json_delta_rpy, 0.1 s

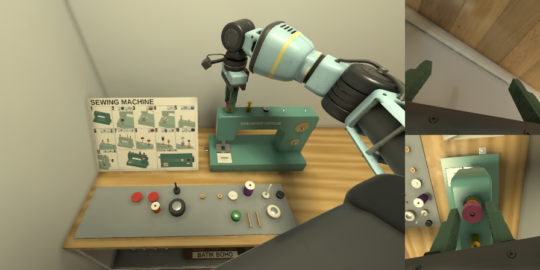R 604 -317 1054, 0 0 -100, 98 -21 0, 37. L 46 355 372, 3 12 -99, -100 1 -3, 110. Base. Head -22 43. Camera 151 -31 1390, 68 -27 -68, -38 -93 0

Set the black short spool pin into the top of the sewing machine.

{"right": {"position": {"x": 0.0, "y": 0.0, "z": 4.6}}}
